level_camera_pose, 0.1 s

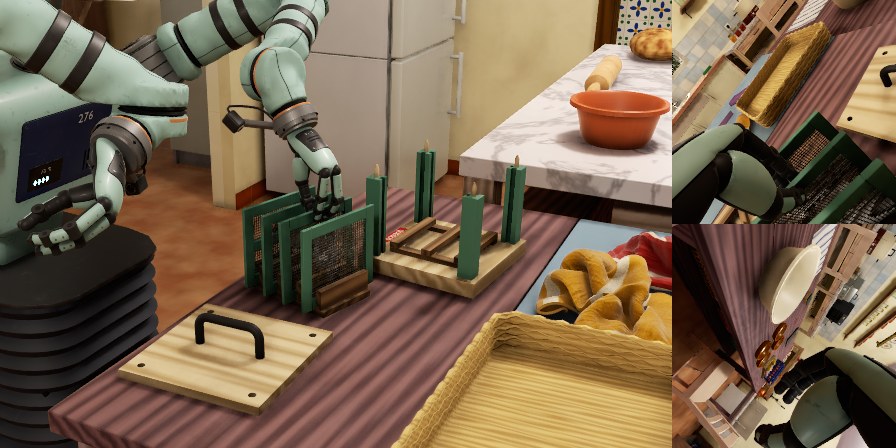R -290 324 792, -81 34 -48, 54 12 -83, 33, tips 12 16 104, 18 62 105, 3 62 105. L -27 436 1141, 0 100 0, -73 0 69, 3, tips 13 -28 104, 18 -44 106, 4 -45 105. Base. Camera 564, 0 37 93, 100 0 0
R428581448419534452554512417033t500500500i500500500m500500500 L493609535500600500427500569003t500500500i500500500m500500500 B500500500

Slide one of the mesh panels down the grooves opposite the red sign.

Ri501500500 L493609535500600500427500569001t501487496i500506497m500501499
